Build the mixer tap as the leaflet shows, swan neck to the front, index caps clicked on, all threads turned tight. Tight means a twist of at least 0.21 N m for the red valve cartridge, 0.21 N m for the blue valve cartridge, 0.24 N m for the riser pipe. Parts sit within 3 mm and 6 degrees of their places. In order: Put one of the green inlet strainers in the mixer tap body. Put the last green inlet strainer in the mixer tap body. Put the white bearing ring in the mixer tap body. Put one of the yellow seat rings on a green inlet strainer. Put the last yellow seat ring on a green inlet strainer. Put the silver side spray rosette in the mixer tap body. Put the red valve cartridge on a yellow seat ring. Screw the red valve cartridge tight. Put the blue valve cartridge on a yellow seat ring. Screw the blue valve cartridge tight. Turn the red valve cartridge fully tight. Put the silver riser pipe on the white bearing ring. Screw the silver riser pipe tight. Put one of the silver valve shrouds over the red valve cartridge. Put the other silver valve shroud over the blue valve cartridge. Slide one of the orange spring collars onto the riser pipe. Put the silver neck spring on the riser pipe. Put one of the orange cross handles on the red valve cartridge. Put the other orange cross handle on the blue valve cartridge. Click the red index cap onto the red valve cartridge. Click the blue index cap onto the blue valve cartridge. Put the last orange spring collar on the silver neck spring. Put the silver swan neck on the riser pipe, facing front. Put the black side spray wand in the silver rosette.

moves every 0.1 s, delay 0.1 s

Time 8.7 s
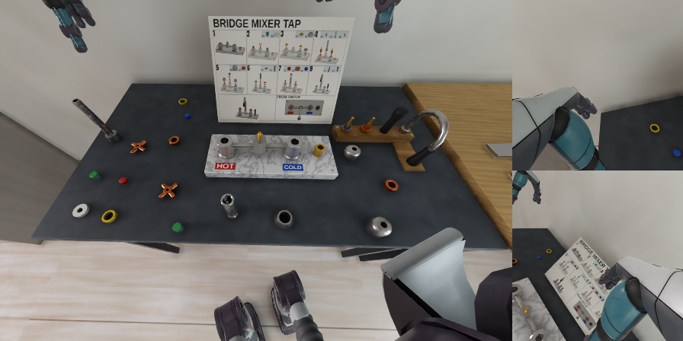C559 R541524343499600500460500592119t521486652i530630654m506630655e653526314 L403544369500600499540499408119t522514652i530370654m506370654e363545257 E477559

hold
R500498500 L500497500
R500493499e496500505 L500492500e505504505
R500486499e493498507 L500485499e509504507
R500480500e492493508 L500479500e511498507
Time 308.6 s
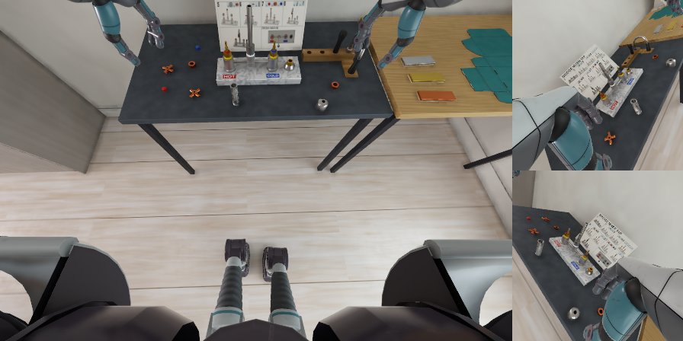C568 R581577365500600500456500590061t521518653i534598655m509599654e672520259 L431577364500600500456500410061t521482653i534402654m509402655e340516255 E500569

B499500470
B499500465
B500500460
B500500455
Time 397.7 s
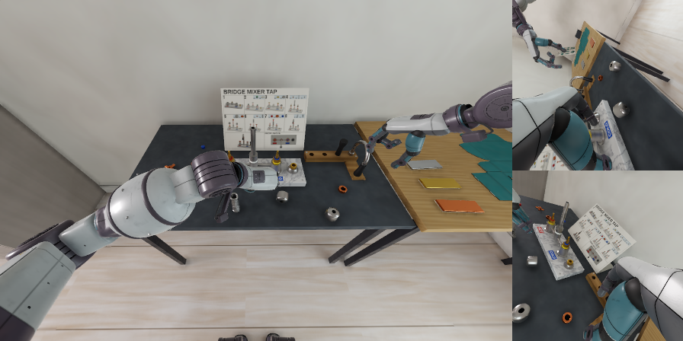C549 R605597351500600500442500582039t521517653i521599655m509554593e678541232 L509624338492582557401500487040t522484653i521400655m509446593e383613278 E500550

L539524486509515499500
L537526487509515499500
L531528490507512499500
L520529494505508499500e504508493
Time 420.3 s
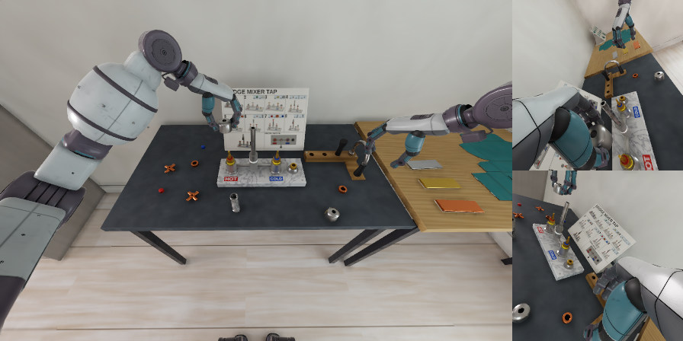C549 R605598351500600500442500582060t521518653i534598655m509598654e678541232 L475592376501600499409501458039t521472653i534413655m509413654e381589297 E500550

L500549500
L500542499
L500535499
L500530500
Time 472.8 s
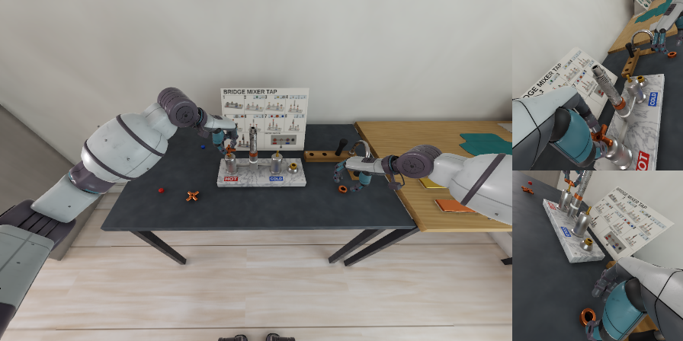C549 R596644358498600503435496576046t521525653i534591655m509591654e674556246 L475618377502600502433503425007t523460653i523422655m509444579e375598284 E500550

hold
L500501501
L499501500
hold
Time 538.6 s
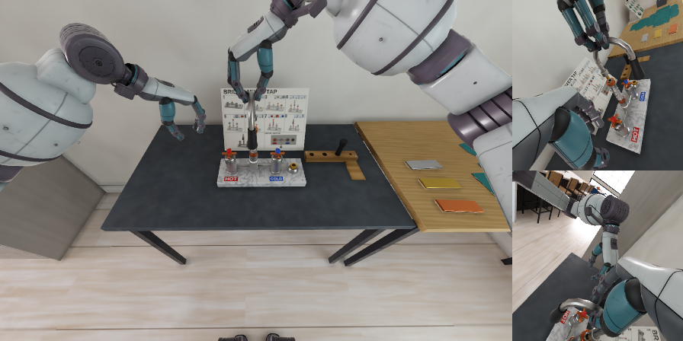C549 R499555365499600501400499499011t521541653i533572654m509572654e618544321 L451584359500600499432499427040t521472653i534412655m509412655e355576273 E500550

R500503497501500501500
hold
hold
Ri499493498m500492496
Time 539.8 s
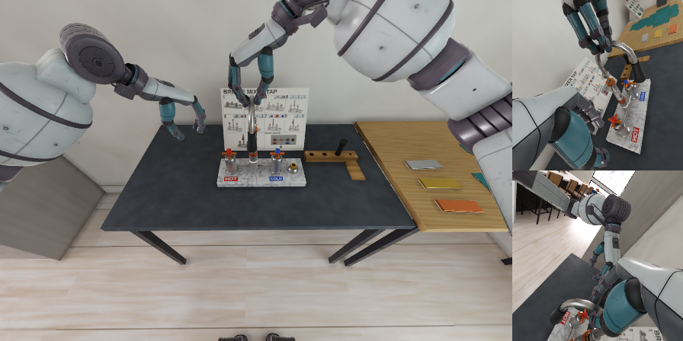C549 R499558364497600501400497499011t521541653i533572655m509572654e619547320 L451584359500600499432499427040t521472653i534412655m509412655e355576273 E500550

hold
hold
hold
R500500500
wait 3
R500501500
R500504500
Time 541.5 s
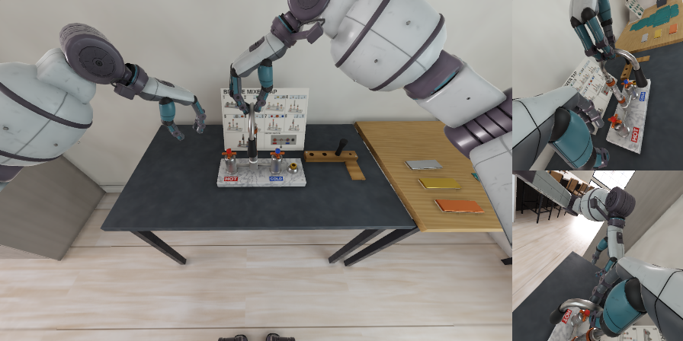C549 R499563364497600501400497499011t521541653i533572655m509572654e620550320 L451584359500600499432499427040t521472653i534412655m509412655e355576273 E500550

Rt500499500i500499500m500499500
Ri500501500m500501500
hold
Rt500500499i500502500m500502500
Rt500499500
Rt500495500i500505500m500506500
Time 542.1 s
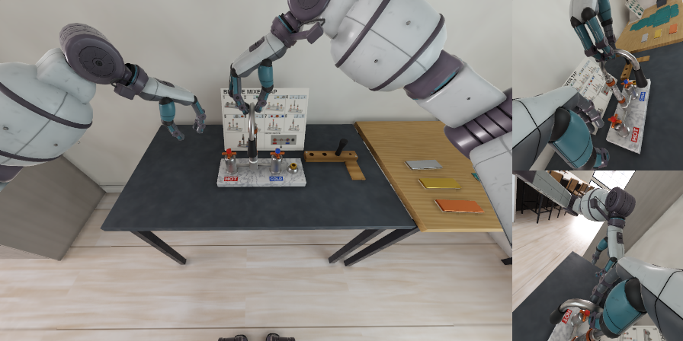C549 R499563364497600501400497499015t521539653i533573655m509574654e620550320 L451584359500600499432499427040t521472653i534412655m509412655e355576273 E500550

Rt500492501i500510500m500510500
Rt500492500i500510500m500510500
Rt500496500
hold
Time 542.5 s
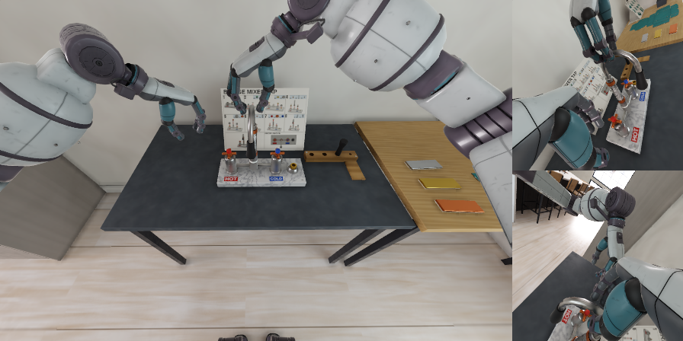C549 R499563364497600501400497499030t521532653i533582655m509583654e620550320 L451584359500600499432499427040t521472653i534412655m509412655e355576273 E500550

hold
hold
hold
R500501498
R500502496
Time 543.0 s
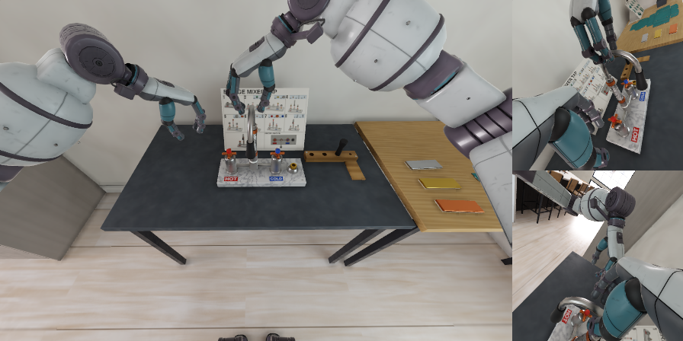C549 R499563364497600501400497499034t521531653i533585655m509585654e620550320 L451584359500600499432499427040t521472653i534412655m509412655e355576273 E500550

R500502495
R499502495
R499501497
hold
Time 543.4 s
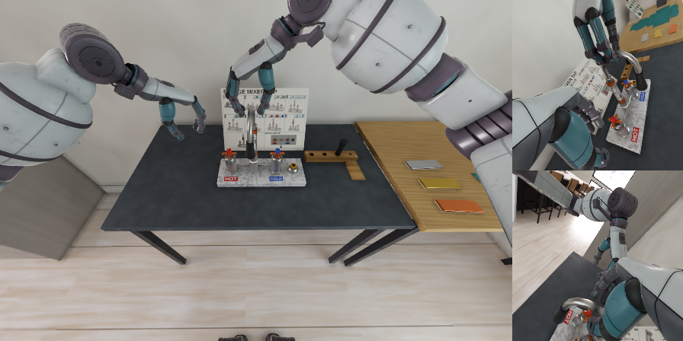C549 R499564362497600501400497499034t521531653i533585655m509585654e621551319 L451584359500600499432499427040t521472653i534412655m509412655e355576273 E500550

hold
Rt500504500i500495500m500497500
Rt500505500i500494500m500495500
Rt500505500i500494500
Rt500504500i500494500m500495500
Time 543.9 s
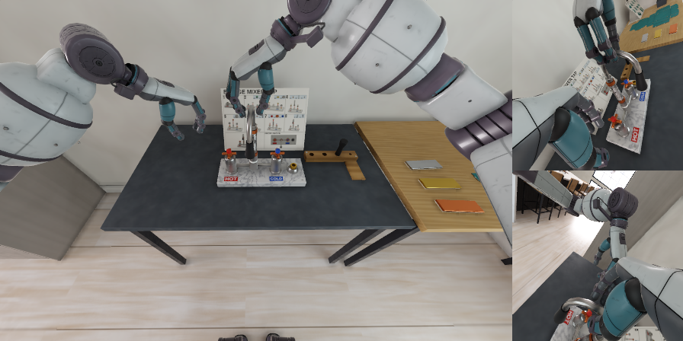C549 R499564362497600501400497499027t521534653i533580655m509582654e621551319 L451584359500600499432499427040t521472653i534412655m509412655e355576273 E500550

Rt500503500i500494500m500495500
Rt500503500i500494500m500495500
Rt500504500i500493499m500495500
Rt500504500i500499499m500495500
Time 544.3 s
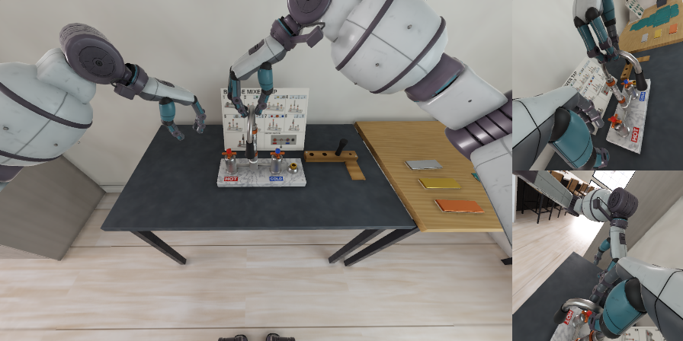C549 R499564362497600501400497499017t521538653i534574655m509576654e621551319 L451584359500600499432499427040t521472653i534412655m509412655e355576273 E500550

Rt500499500m500495500
Rm500495500
Rt500504499i500497499m500499499
Rt501512497i499495499m500498498
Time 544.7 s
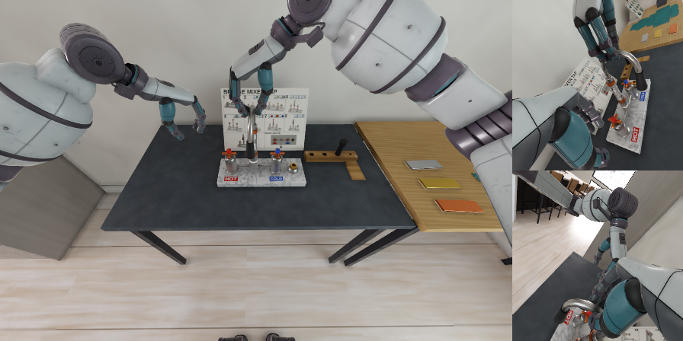C549 R499564362497600501400497499015t521537653i534574654m509571655e621551319 L451584359500600499432499427040t521472653i534412655m509412655e355576273 E500550

Rt501518495i499492498m499495497
Rt502517495m499493497
Ri499492498
Rt502515496
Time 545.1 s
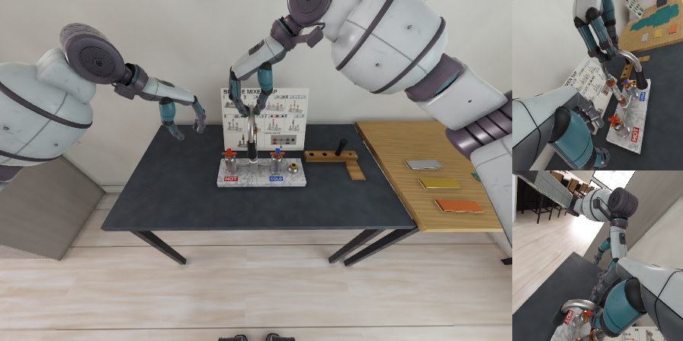C549 R499564362497600501400497499011t521541653i534572655m509572654e621551319 L451584359500600499432499427040t521472653i534412655m509412655e355576273 E500550

hold
Ri498492497
hold
R501500501
R501499502499499500500
R501499504497498500500
R502498506496497501500
R502498506496497501500e495498503
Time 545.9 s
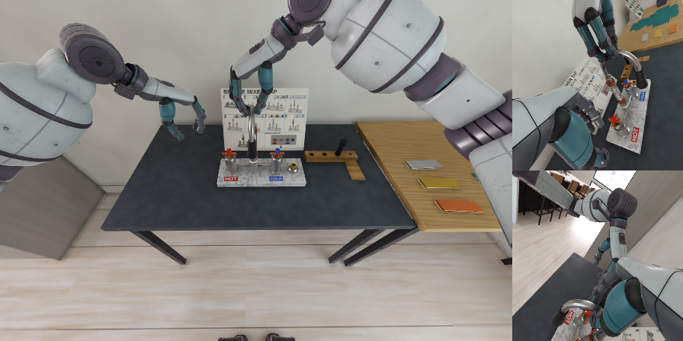C549 R499564362497600499400497498011t521541653i533572654m509572654e620551320 L451584360500600499432499427040t521472653i534412655m509412655e355576273 E500550

R502499505496497500500
R501500503
hold
R500500501500500500500
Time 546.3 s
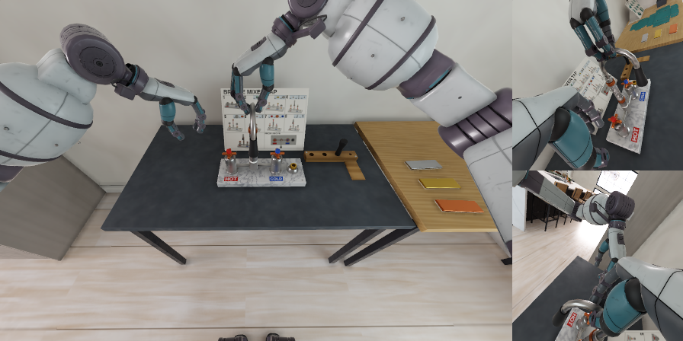C549 R500564364497600493400496494011t521541653i533572654m509572654e618551321 L451584360500600499432499427040t521472653i534412655m509412655e355576273 E500550

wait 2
Rt501508498i499496499m500496498
Rt499500500i500499500m500499500
Rt500499500i500501500m500501500
hold
Rt500500499i500501500m500501500
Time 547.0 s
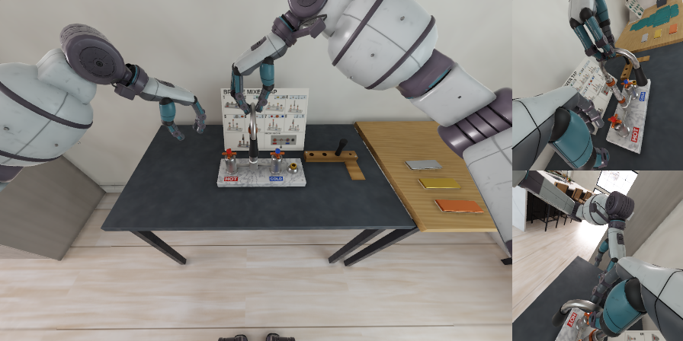C549 R500563364497600493400496494014t521539653i533573655m509573655e618551321 L451584360500600499432499427040t521472653i534412655m509412655e355576273 E500550

Rt500499500i500501500m500502500
Rt500495500i500506500m500506500
Rt500491500i500510500m500510500
Ri500510500m500510500
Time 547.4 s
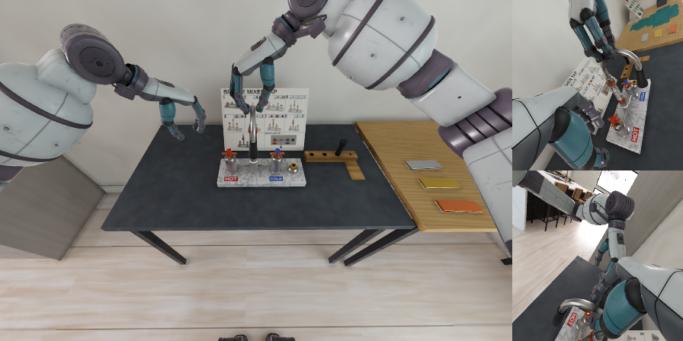C549 R500564364497600493400496494020t521536653i533577655m509577655e618551321 L451584360500600499432499427040t521472653i534412655m509412655e355576273 E500550

Rt501496500
hold
hold
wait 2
R500496500
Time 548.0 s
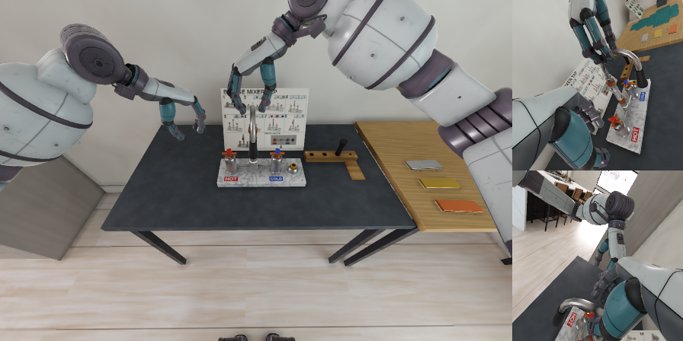C549 R500564364497600493400496494034t522531653i533585655m509585655e618551321 L451584360500600499432499427040t521472653i534412655m509412655e355576273 E500550

R500490500
R500480500
R502472501
R510466504500503500500e503480500
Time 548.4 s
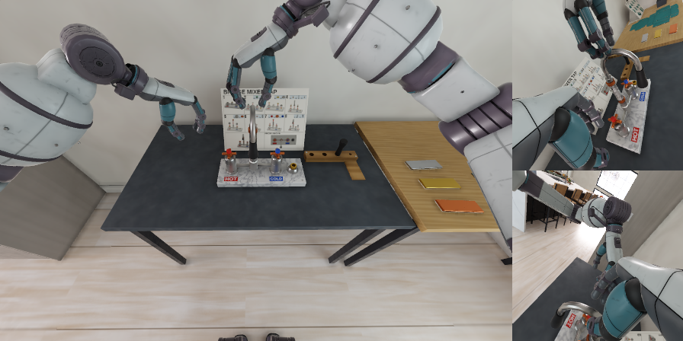C549 R500558364497600493400496494034t522531653i533585655m509585655e617549321 L451584360500600499432499427040t521472653i534412655m509412655e355576273 E500550

R521468508500507500500
R534487512501511499500
R543509515501514499500t500498500i500502500m500501500
R546523517500515500500t500495500i500505500m500505500e535509475
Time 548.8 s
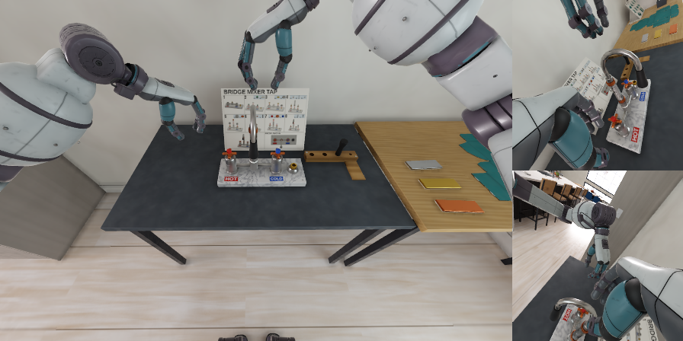C549 R508548368497600494400497503034t522531653i533585655m509585655e622542319 L451584360500600499432499427040t521472653i534412655m509412655e355576273 E500550

R546525517500515500500t500494500i500506500m500506500
R545526517501514499500
R544525516502514499500
R544525516501515499500e527508473
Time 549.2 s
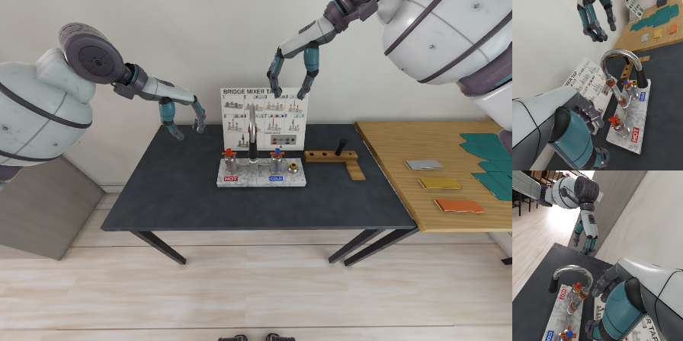C549 R529559376496600496404497527046t521525653i534591655m509591655e636546309 L451583359500600499432499427040t521472653i534412655m509412655e355576273 E500550

R545525516501515499500e525505474
R545525517501514499500e523505475
R545526517501514499500e521506476
R544525517501515499500e519506476
